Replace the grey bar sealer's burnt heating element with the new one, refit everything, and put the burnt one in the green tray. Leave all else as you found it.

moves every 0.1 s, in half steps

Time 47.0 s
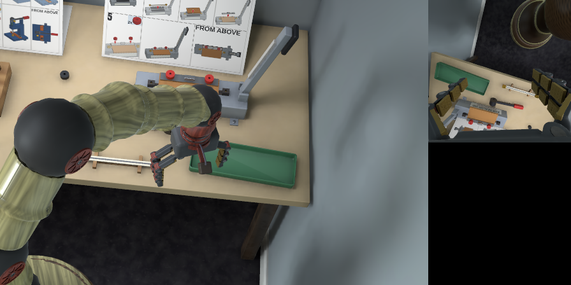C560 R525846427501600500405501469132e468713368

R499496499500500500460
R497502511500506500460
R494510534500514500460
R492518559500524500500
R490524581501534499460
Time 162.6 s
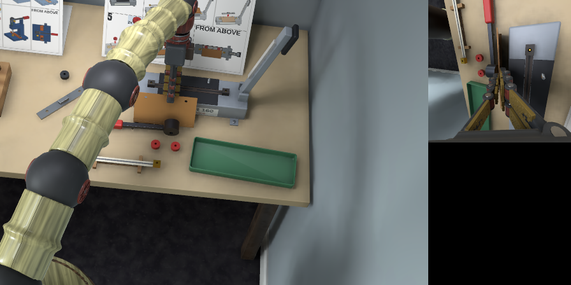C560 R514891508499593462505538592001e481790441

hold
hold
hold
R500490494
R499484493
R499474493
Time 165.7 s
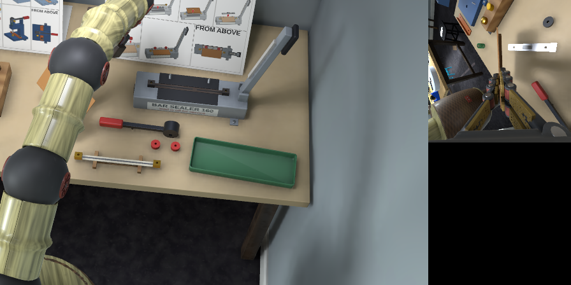C560 R453873502449577462554563556001e466770438

R432550492483528511500
R450568493482526510500
R469570494486522509500
R486562497490516507500
R494546497494510503500
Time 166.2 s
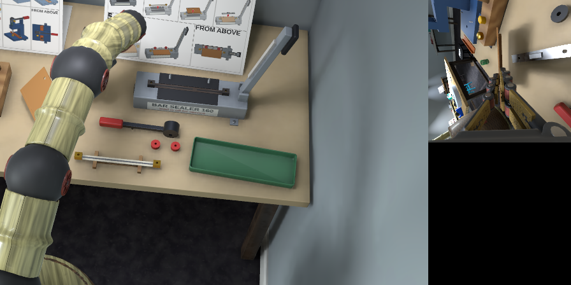C560 R439888501435566463558575532001e467783442

R499530496
R499512496
R499502496
hold
hold
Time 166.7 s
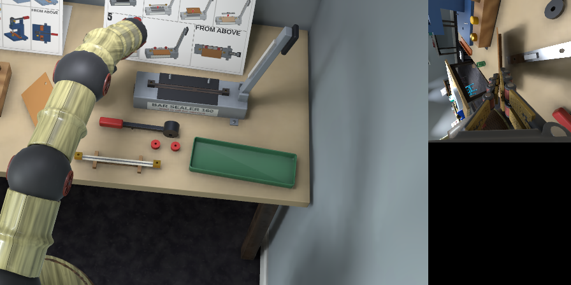C560 R439895501433565464558576529001e467786443

hold
hold
R500498497
hold
R499496499
hold
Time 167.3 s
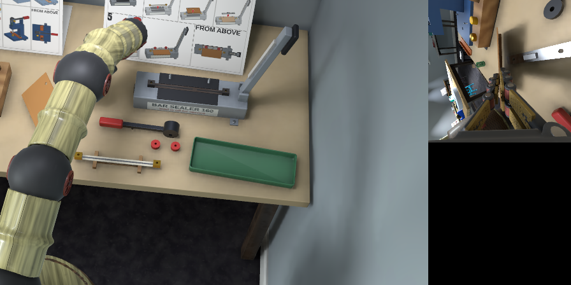C560 R439895501433565464558576529001e467787443

hold
R500502497501500501500
R501506496
R500508494
R499508496
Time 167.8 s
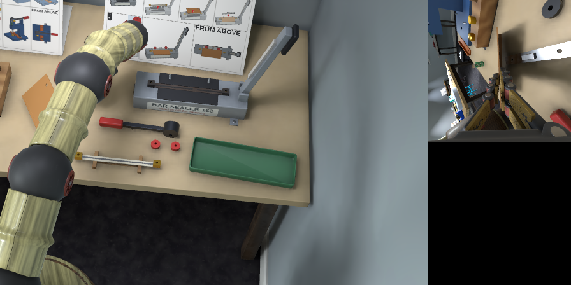C560 R439897501433565464558576529001e467788443

R499506496
R500502497
hold
hold
hold
R499498496500500500526
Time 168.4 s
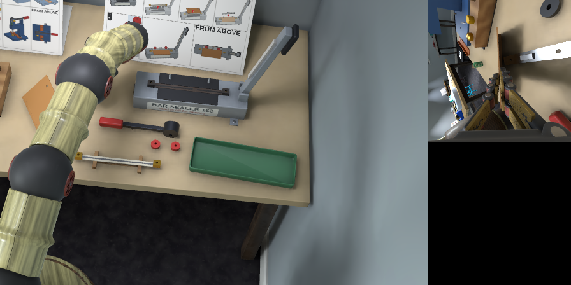C560 R440898501432565465558576529001e468789444

hold
hold
hold
hold
hold
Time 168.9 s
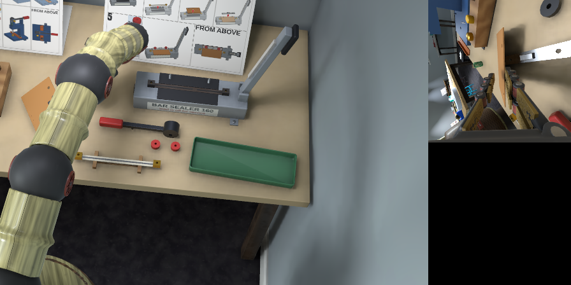C560 R440898501432565464558576529027e468789444

hold
hold
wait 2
R503500500
R507504501
R508508500
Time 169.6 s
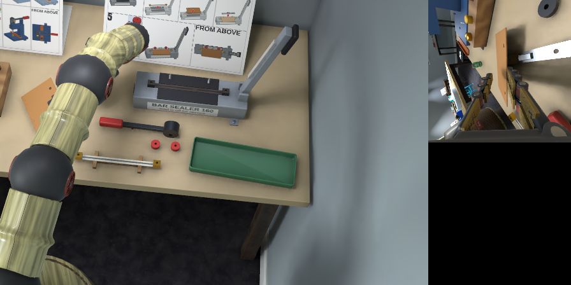C560 R440899501432565464558576529032e468791444

R510510501
R510512501
R508512503
R507510501
R508512500
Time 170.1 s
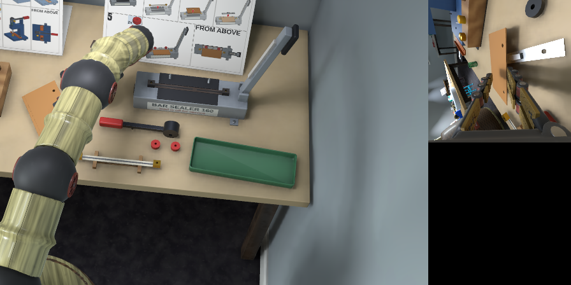C560 R443903502432564464558576529032e470796445

R506510500
R504508499
R504506499
R501504499
R501500499
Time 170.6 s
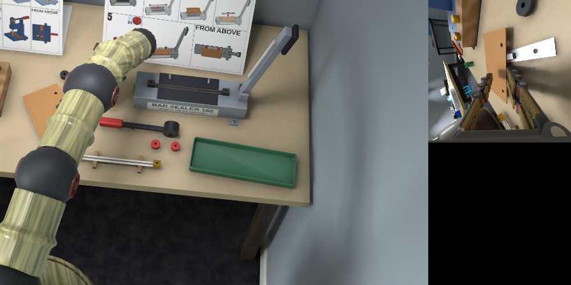C560 R445906503432564464558576529032e471799445

R500498497
hold
hold
R504494501
R510490504
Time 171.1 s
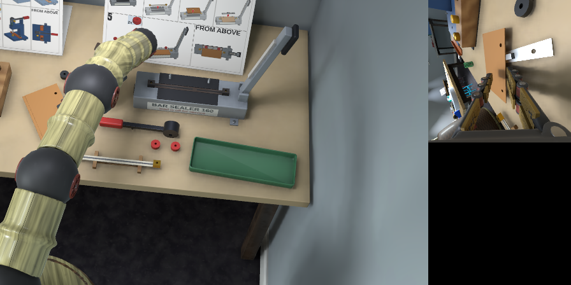C560 R445906503432565464558576529032e471800445

R518484507
R523474508
R524460510
R523450508504498501500
R525454508524480504500
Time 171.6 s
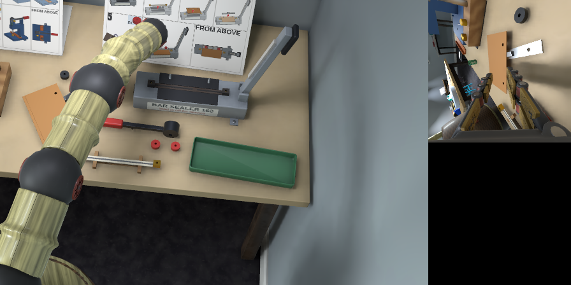C560 R452898507433565465556576533032e474798445

R531464508547458510500
R535474510558444512500
R538480510562438511500
R537482508562436511500
R535482507559434511500
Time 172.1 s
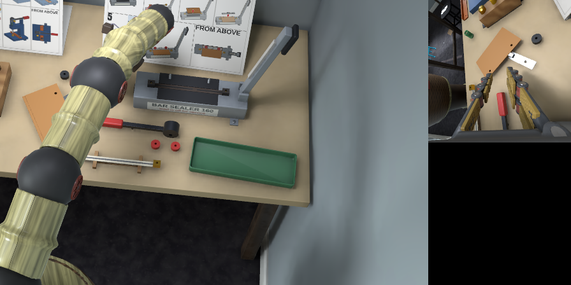C560 R463892510443576470513545589032e475789442

R533484507558430510500
R531486508557428508500
R531488508554428505500
R531486508552426504500
R530486507550424504500
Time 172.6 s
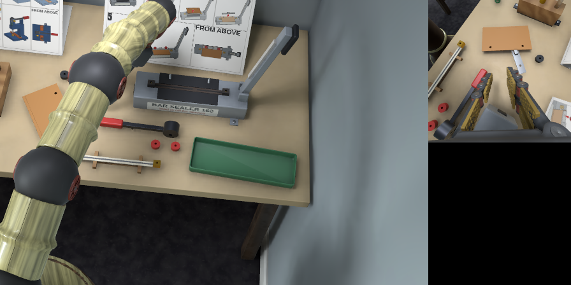C560 R471890513454586476454500589032e475782439

R530488504545422503500
R530488507544420501500
R530488507542420500500
R530486507540418500500
R530486507537416497500
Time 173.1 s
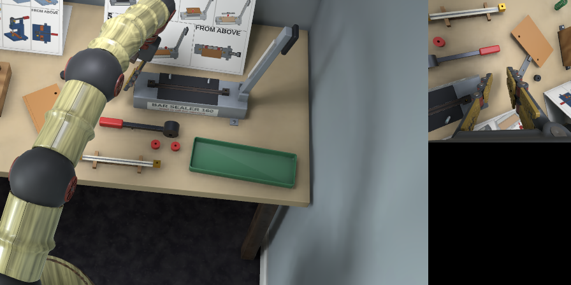C560 R480887515468593483408473527032e474775437

R531488508533416496500
R531488508531416494500
R534490508528414494500
R534488508527414493500
R535490507524414490500
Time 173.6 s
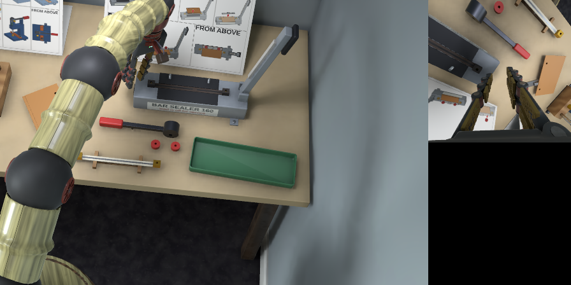C560 R490885519485598492423483438032e473771434

R537490508521412490500
R540494511517412489500
R542500511515414487500
R534512508513428487500
R521520504507446490500
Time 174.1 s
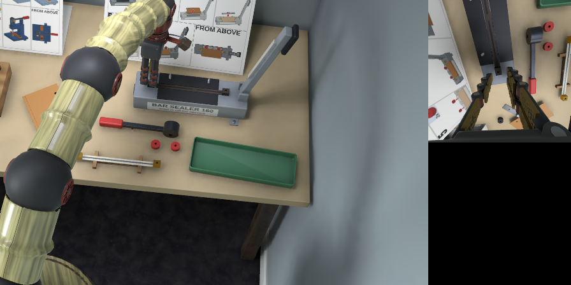C560 R500886522498600499482498402032e473769433

R508514500504472493500
R501502499503492497500
hold
R499496496500500500500
hold
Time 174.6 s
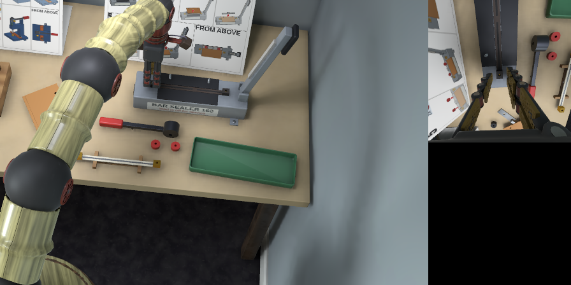C560 R501889522500600500495500400032e473770433

hold
R497506497
R494518494501502499500
R494524494
R497520497
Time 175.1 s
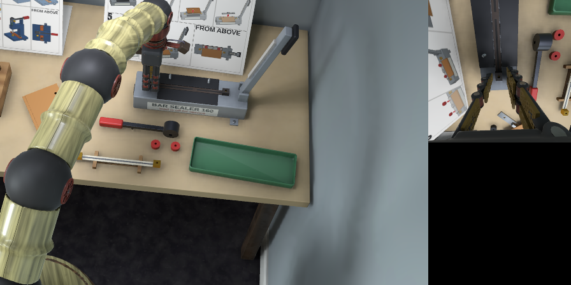C560 R500893522501600500494500400032e473772434

R499512499
hold
R499498496
hold
hold
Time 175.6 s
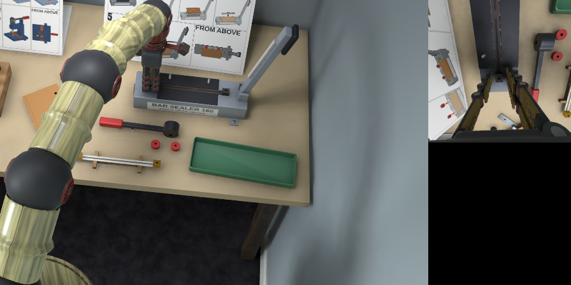C560 R500894522501600500494500400032e473773434

R499498499501500501477
hold
hold
R499498496500500500500
hold
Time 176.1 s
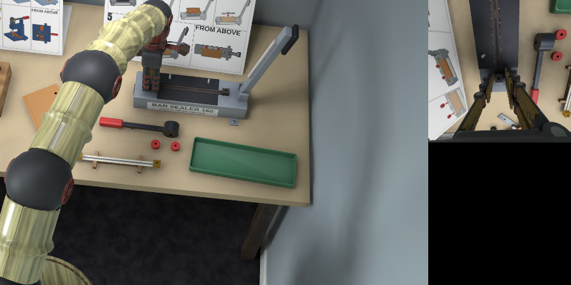C560 R500895522501600500494500400021e473773434

R499498499
hold
hold
hold
hold
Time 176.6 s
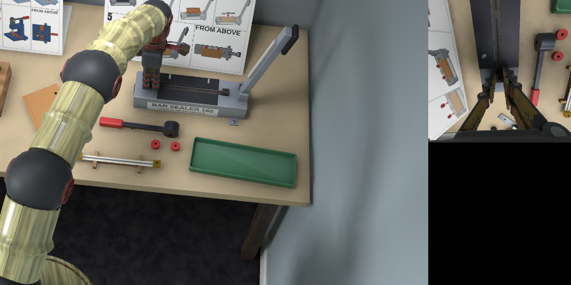C560 R500895522501600501494501400015e473773434

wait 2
R499482496
R499464496
R504442487
R508430475500502500500
R520436446
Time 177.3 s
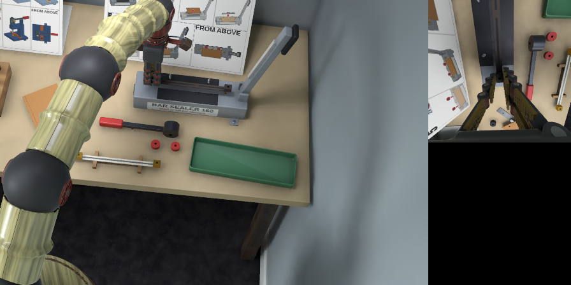C560 R501887520500600501494501400015e473765430

R529456419499502499500
R536480401500504500500
R539496398
R541508397497504500500
R543514399
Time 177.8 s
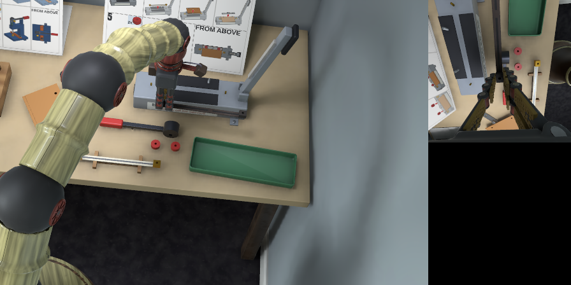C560 R511881494500600501490501400015e477750416

R549520405499504499500
R559524412
R573528432499504499500
R583534456
R583540481499502499500
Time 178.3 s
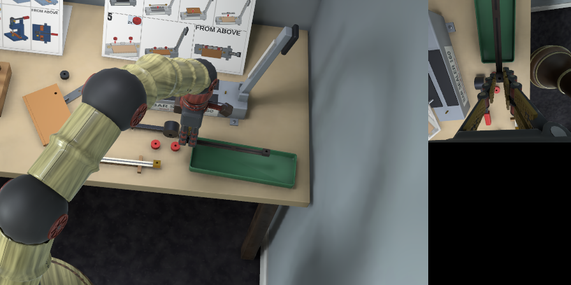C560 R529889474500600501487501401015e487750408

R572548495
R547546501501502499500
R521538498
R506518497
hold
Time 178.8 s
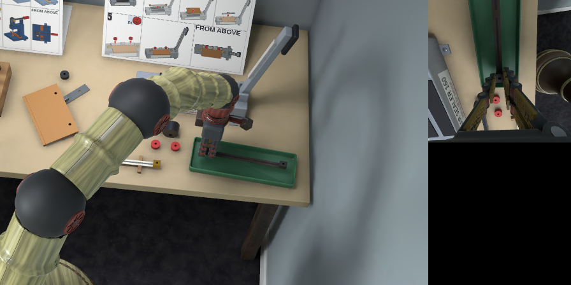C560 R541901474499600501486501401015e496760411

R499496499
hold
hold
hold
R499506499500500497500
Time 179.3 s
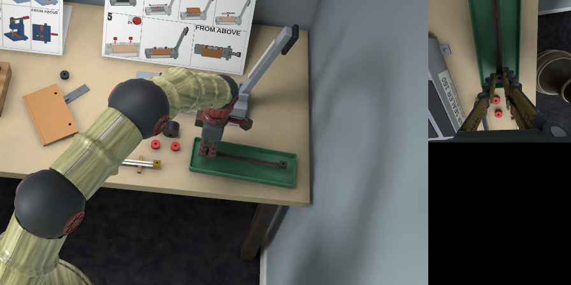C560 R541901474500600501486501401015e496761411

R497518497
R497524497
R499522499
R500518497
R499516496
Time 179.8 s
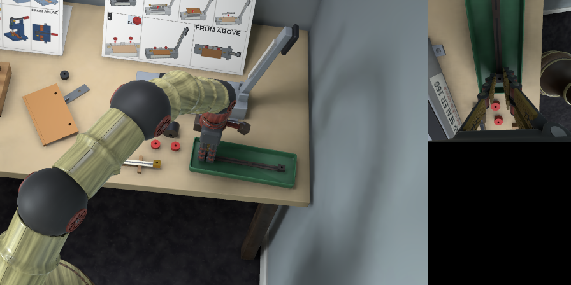C560 R541907474501600501486501401015e497765413

R499510496
R499504499
hold
hold
R499498499500500500516
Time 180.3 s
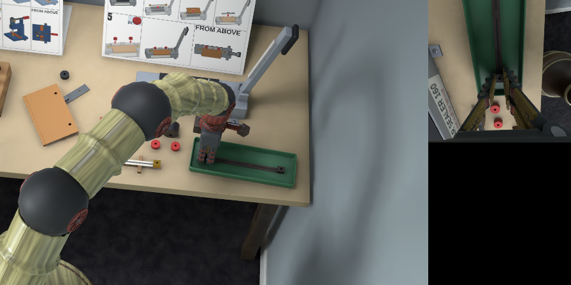C560 R541909474501600501486501401015e497766413

hold
hold
hold
hold
hold
